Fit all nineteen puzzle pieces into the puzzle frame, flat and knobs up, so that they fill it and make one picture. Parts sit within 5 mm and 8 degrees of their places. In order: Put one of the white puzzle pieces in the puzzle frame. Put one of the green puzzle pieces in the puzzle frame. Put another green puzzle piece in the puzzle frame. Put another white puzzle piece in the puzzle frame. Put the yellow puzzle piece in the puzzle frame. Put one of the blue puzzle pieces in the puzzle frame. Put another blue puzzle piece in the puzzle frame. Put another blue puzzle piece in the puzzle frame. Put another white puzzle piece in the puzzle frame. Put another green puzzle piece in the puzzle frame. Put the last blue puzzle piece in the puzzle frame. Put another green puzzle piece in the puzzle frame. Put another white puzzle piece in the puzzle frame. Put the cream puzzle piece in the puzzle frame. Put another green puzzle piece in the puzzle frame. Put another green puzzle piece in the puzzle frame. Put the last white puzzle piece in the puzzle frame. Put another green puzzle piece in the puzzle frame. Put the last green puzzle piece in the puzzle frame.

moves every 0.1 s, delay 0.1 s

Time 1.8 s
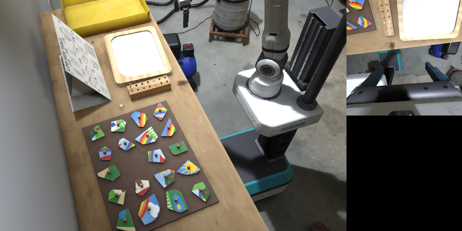C553 R505721560501600500469500595110e584639516

hold
B502500495
B508500481
R499500500 B515499460
R498501501 B521499441
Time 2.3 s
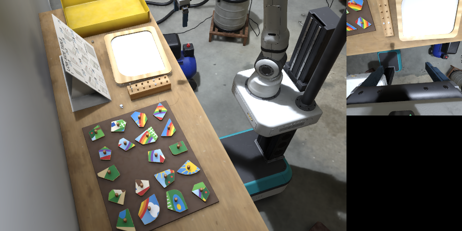C553 R503721562500600500472500596110e581639516

R500500501 B525499425
B527498417
B525497416
R500501501 B520498425
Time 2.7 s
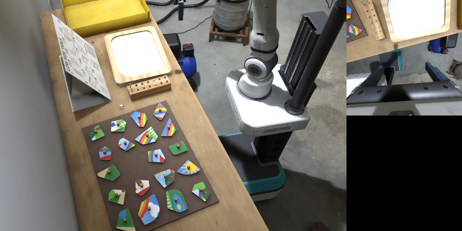C553 R502721575501600500485500599110e574639518

R501500500 B513497444
B506495472
B505493499
R499500499 B510493521
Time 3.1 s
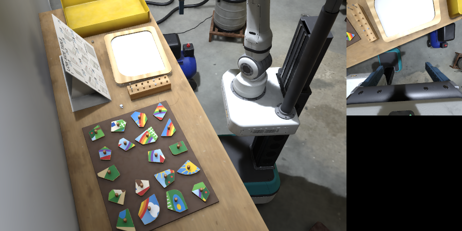C553 R505721584500600500496500600110e568640520

B516494546
R497501498 B521495572
B524496592
R499499499 B526497604
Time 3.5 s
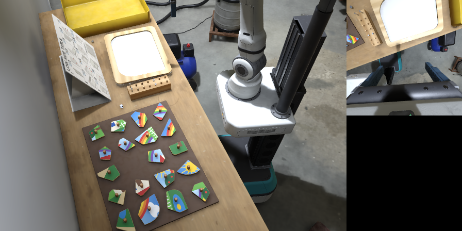C553 R491721575500600500488500599110e559639516

R498500498 B524497605
B520498597
B515500577
B508501551
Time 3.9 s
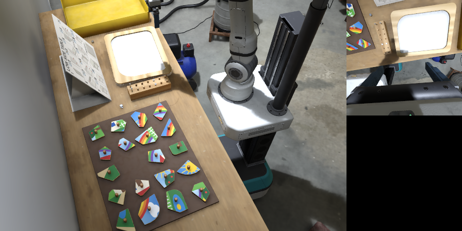C553 R471721556501600500471500596110e550639511

R501499501
hold
R501500501
R499501500
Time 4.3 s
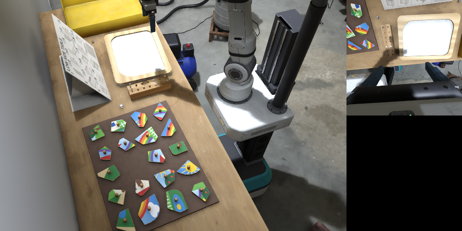C553 R469721551501600500467500594110e549639509

hold
hold
hold
hold
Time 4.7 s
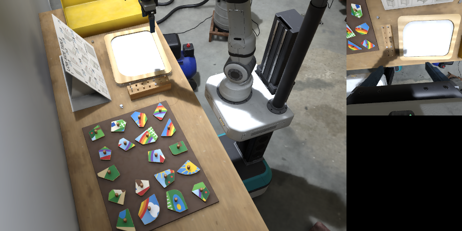C553 R469721551501600500466500594110e549640509

hold
R501502493500497500460 B500500500
R501505483500494500460
R501509473500491500460
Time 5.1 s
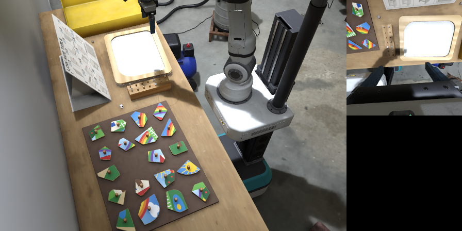C553 R469722548501600500462500593101e550639508

R501511466500488500460
R501514458500487500460
R501516452500487500460
R501517448499487500460
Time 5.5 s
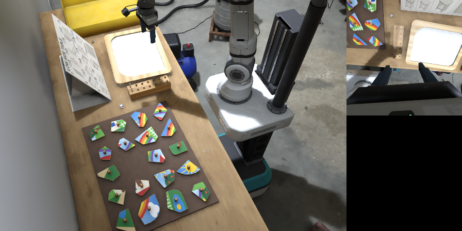C553 R469728530501600501446500584065e553639504

R501518447499486500465
R502518447499486500500
R502517447499487500500
R501517447499487500500
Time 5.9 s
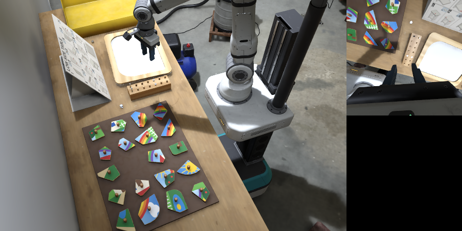C553 R469736507501600501429500571030e553638501

R501517447499487500500
R501518447499487500500
R501518447499487500500
R501517447499487500500
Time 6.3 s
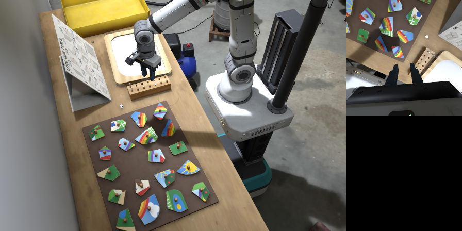C553 R469743487501600501418500557030e551639499

R501517447499487500500
R501517447499487501500
R501518447499486500500
R501518447499486500500
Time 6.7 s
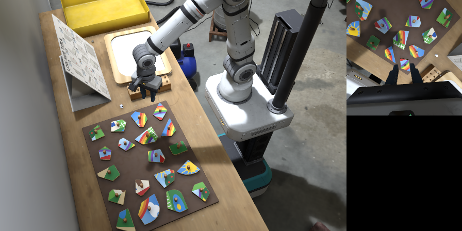C553 R470752461500600501407500537030e542641490

R500518446499487500500
R501517446500487500500
R501517447500487500500
R500518447499487500500
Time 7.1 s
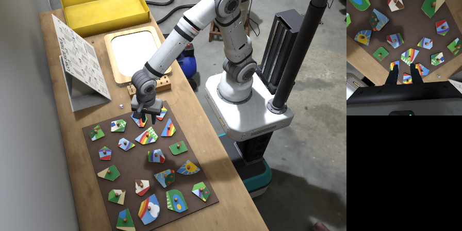C553 R470759438500600501402500518030e533646478

R500518447499487500500
R501517446499487500500
R501517446499486500500
R501518447499486500500
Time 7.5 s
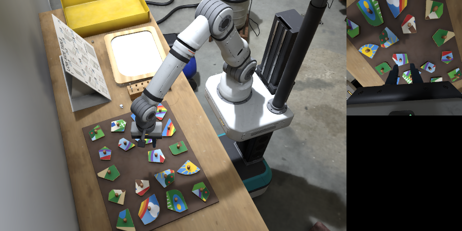C553 R470767414500600501400500498030e526653464

R501518447499487500500
R500518447499487500500
R500518447499487500500
R501517448499487500500
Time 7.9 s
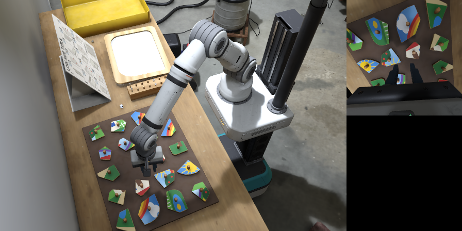C553 R471775391500600501403501478030e522664449

R501516449499487500500
R501514456499487500500
R500512464499487500500
R500509474499489501500
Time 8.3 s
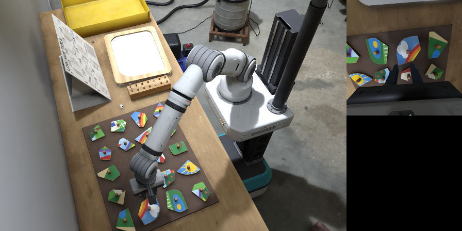C553 R471781372501600501409501459030e519676437

R500506482500492501500
R500503491
R500501497
R500500500499500500500
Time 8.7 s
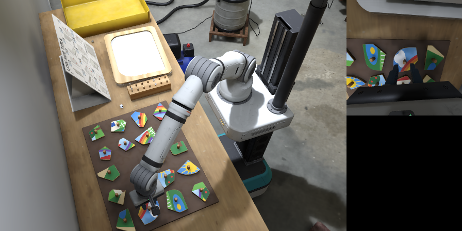C553 R471783367500600501412500452030e519680433

hold
hold
R499509501
R498518502
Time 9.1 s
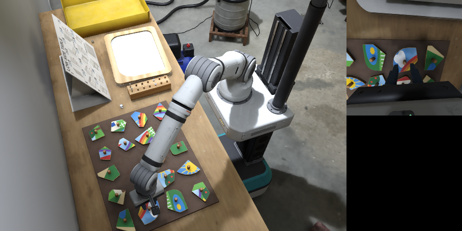C553 R471785367500600500412500452030e519681433

R498521502
R499519501
R500516501
R500513500
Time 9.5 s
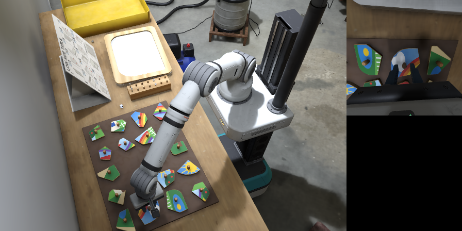C553 R470793368500600500412500452030e517684431

R500507500
R500502500
hold
hold
R500500500500500500470
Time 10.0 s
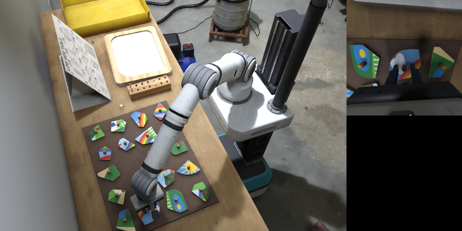C553 R470795368500600500412500452030e517685431

hold
hold
hold
hold
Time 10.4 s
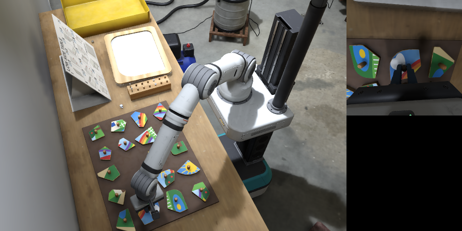C553 R470795368500600500412500452012e517685431

hold
R500495500
R500488500
R500478502500502500500
R500469503500506500500
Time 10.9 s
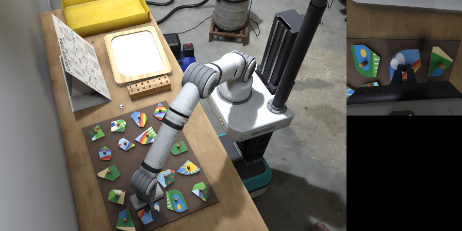C553 R470792368500600500412500452011e517683432

R498463509500511500500
R496459519500515500500
R493464532500518499500
R491475543500519499500
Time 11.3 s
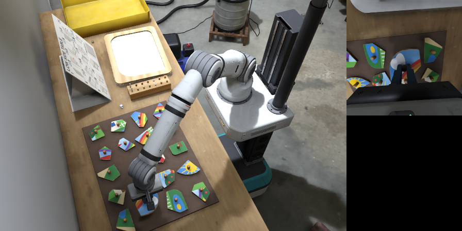C553 R469776374500600500405500469011e520672441

R489487549501518500500
R488495552501518500500
R488498553500519500500
R488499553500519500500
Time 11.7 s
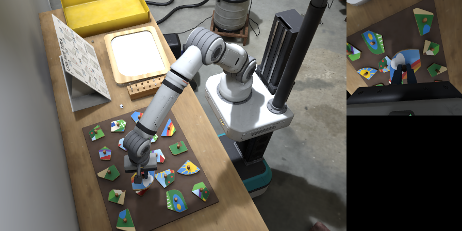C553 R464771395500600500400500498011e520662454

R488500553501518500500
R488500553501518500500
R487500553501519500500
R488499553500519500500
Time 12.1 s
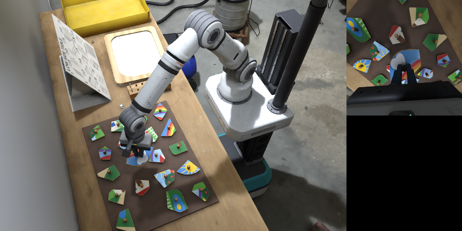C553 R460771416500600500402500522011e520657463

R488499553500518500500
R488500553501518500500
R488500553501518500500
R488500552501519500500
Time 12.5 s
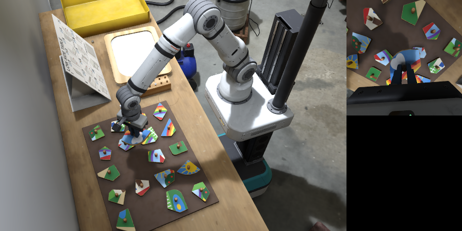C553 R455771439500600500413500549011e519653474

R488499553500519500500
R488500553500518500500
R488500553501518500500
R487499553501519500500
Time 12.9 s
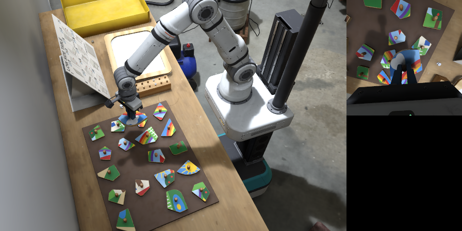C553 R449771465500600499432501574011e517651487

R487499553501519500500
R488500553500518500500
R488500552500518500500
R488499553501519500500
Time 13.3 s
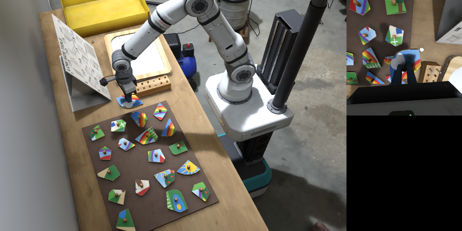C553 R445771486500600499453501588011e515652494

R488499553501519500500
R488500553501518500500
R488500553501518500500
R487500553501518501500
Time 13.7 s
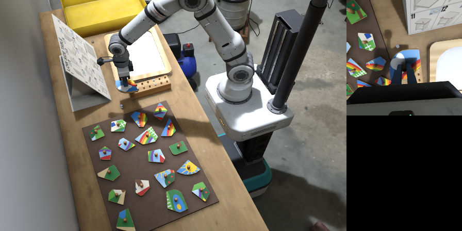C553 R440771509501600500480500598011e512653504

R488500552500519500500
R488499552500519500500
R488499553501518500500
R488500553501518500500
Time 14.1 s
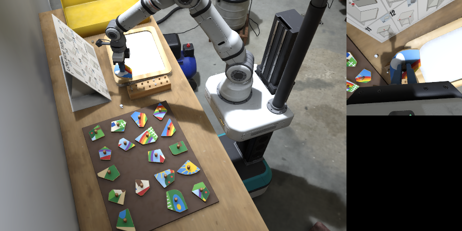C553 R434771535500600500512500599011e507658517

R488500553500519500500
R488500553500519501500
R488500553501518501500
R488499552501518500500
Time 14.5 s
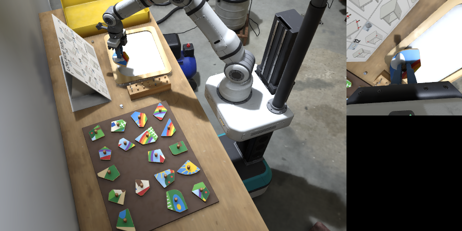C553 R429771559500600500539500592011e502665528

R488499552500519500500
R488500553500519500500
R488500554501518500500
R487500553501518500500
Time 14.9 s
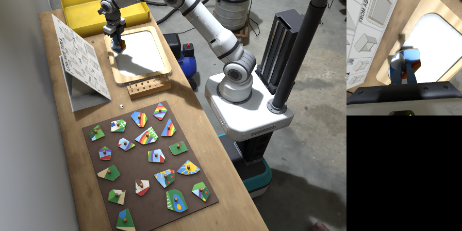C553 R424771582501600500563500577011e497677540

R488503551500518501500
R489508549500518501500
R490514542501519500500
R493522530501519500500
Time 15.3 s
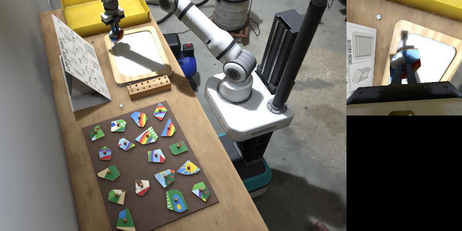C553 R419773604500600500582500557011e492694553

R496524517500516500500
R498520508500512501500
R499512503501508501500
R500505500
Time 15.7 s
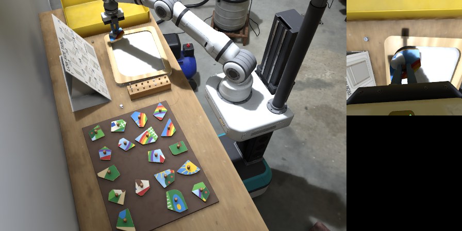C553 R418782611500600500593500537011e490702556

hold
hold
hold
R503505500499500499500
R505512500
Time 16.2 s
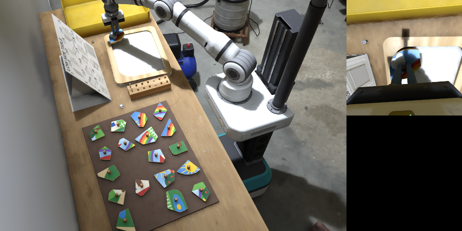C553 R418783611500600501593500536011e490703556

R504516500
R502515500
R500512500
R499510500
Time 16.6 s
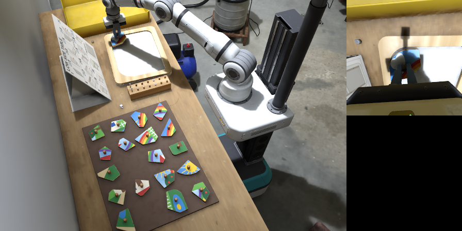C553 R419790611501600500593499536011e490705557

R498508501
R498507501
R498504501
hold
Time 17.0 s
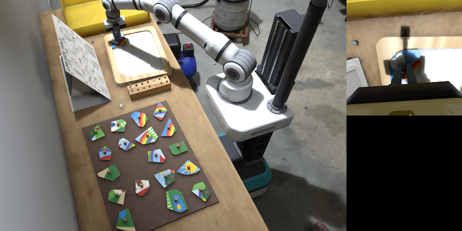C553 R419793611501600500593499536011e489707557

hold
R499501500500500500518
hold
hold
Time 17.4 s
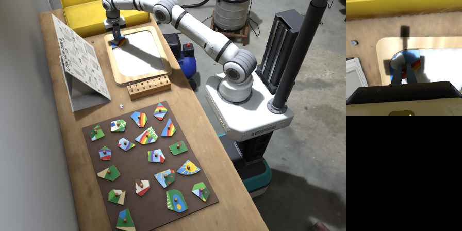C553 R418793611501600500593499536017e489708557

hold
hold
hold
R500499500
R500492500
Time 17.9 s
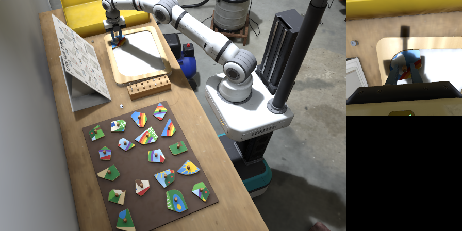C553 R418793611501600500593499536029e489708557

R501483500
R502474497
R505468491500501500500
R511468478500502500500
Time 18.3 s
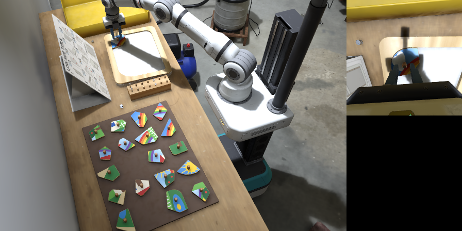C553 R419787611501600500593499536029e490704556

R517473466500503500500
R521482457500503500500
R522492453500503500500
R523498451500503500500
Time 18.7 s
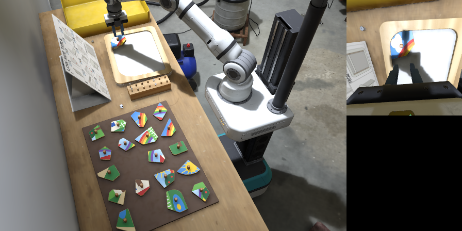C553 R426775595500600500595500532029e498678544

R524499450499503499500
R524499451499503499500
R524500451499503500500
R524500451500503500500
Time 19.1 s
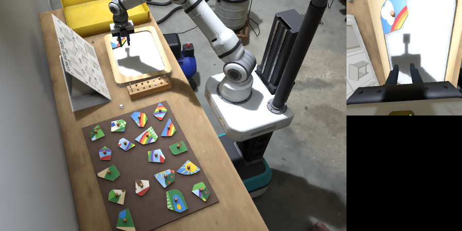C553 R435775576501600500596499528029e504668535

R524499451500503500500
R523499451499503499500
R523500451499503499500
R523500451500503500500
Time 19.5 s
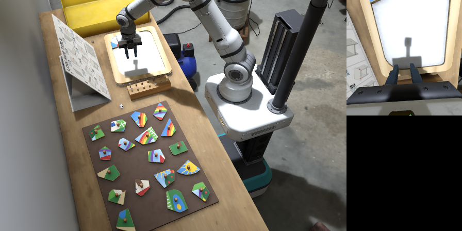C553 R445775554500600500597500523029e511657524

R524500451500503500500
R524499451499502500500
R523499451499502500500
R523500451499503499500
